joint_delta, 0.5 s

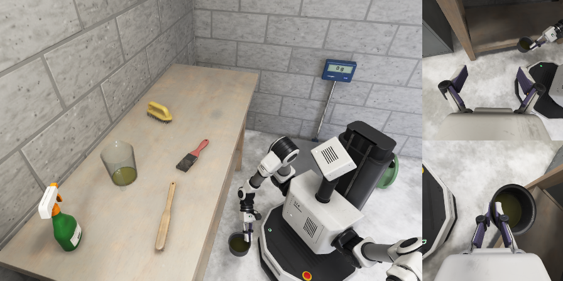R joints 163 -14 143 102 -50 5, 411 -76 488, 31 63 -72, 95 -11 31, 8. L joints 169 24 86 25 -67 106, 551 276 758, 33 -68 -65, -87 -49 7, 96. Torso joints 71. Camera 900 425 1693, -37 -66 -65, -87 49 0

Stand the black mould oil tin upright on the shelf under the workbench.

R516501496482502522492 L500495486502488507500 T458
